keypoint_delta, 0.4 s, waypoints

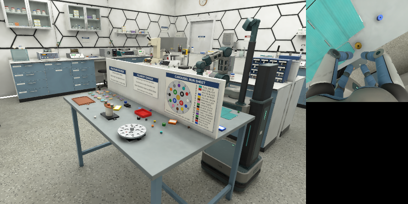R 452 475 1691, 0 100 0, 62 0 79, 38, tips 0 -29 158, 28 0 158, 0 29 158, -28 0 157. Base. Camera 1407, 1 33 94, 100 -2 0

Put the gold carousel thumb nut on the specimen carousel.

R472543502496498494501500501t500500500i500500500m500500500r500500500 B500500500
